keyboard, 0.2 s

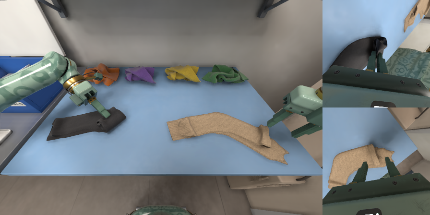R 363 282 158, 0 100 1, 82 1 -58, 50. L -209 328 240, 59 69 -42, 55 -73 -41, 6. Base. Head 0 50. Camera 1166, 0 77 64, 100 0 0

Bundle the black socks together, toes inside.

L> a1 f4 w1 k1 z15
